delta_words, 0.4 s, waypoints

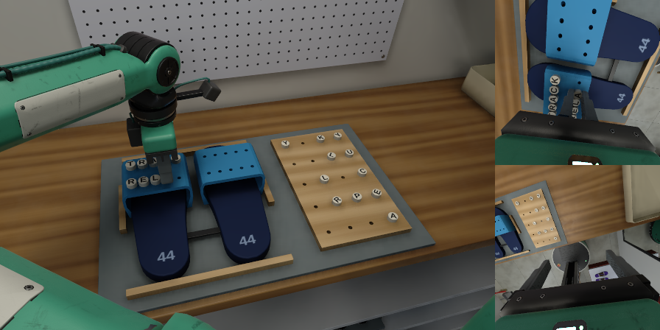R 419 165 484, 0 100 0, 99 0 15, 110. L -131 466 466, 1 100 -1, 25 -1 -97, 15. Camera 565, 2 69 72, 100 -3 0

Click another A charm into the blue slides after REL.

R right 0 tipaway 0 L down 7 tipaway 0 close 15
